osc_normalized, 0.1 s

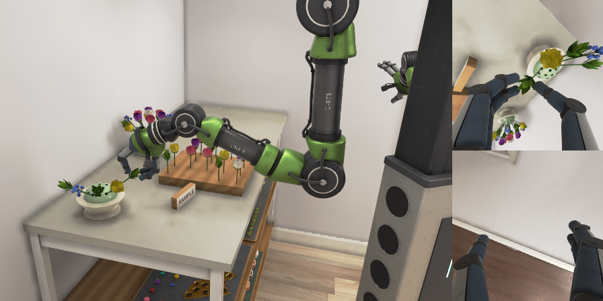R 537 -380 1162, 94 -25 -22, 29 31 90, 126, tips 0 -75 146, 12 74 147, -12 74 147. L 322 602 1004, 42 28 -87, 8 94 34, 23, tips 0 19 145, 12 -22 146, -12 -20 146. Base. Camera -649 676 1471, 87 -30 -39, -31 -95 3

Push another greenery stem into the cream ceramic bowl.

[0.000, 0.000, 0.000, 0.000, 0.000, 0.000, -1.00, 0.000, 0.000, 0.000, 0.000, 0.000, 0.000, 0.000, 0.000, 0.000, 0.010, 0.012, -0.014, 0.000, 0.000, 0.000, 0.87, 0.000, 0.000, 0.000, 0.000, 0.000, 0.000, 0.000, 0.000, 0.000, 0.000, 0.000, 0.000]
